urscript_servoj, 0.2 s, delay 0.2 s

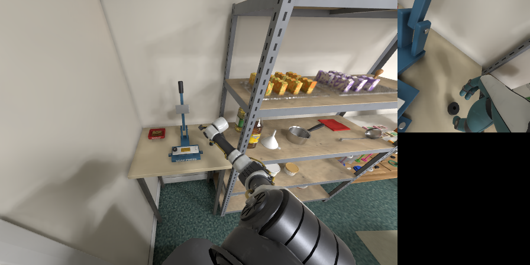R joints 18 44 74 23 -64 33, 485 -606 50, 0 0 -100, 76 -65 0, 44, tips 15 18 124, 24 76 125, 6 76 125, -10 40 66, -22 39 59. Torso joints 393. Base. Head -44 38. Camera 60 -66 658, 56 -54 -63, -69 -72 1
servoj([0.3212, 0.7703, 1.2974, 0.3936, -1.1203, 0.5773])
rq_move(139)
set_thumb([0.015, 0.018, 0.124])
set_index([0.024, 0.076, 0.125])
set_middle([0.006, 0.076, 0.125])
set_ring([-0.010, 0.040, 0.066])
set_little([-0.022, 0.039, 0.059])
set_torso([0.393])
set_base([0.000, 0.000, 0.0000])
set_head([-0.7636, 0.6625])

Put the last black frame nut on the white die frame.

servoj([0.3261, 0.7315, 1.2365, 0.3623, -1.0646, 0.5630])
rq_move(161)
set_thumb([0.015, 0.022, 0.124])
set_index([0.024, 0.072, 0.125])
set_middle([0.007, 0.072, 0.125])
set_little([-0.021, 0.039, 0.059])
set_base([0.000, 0.000, -0.0002])
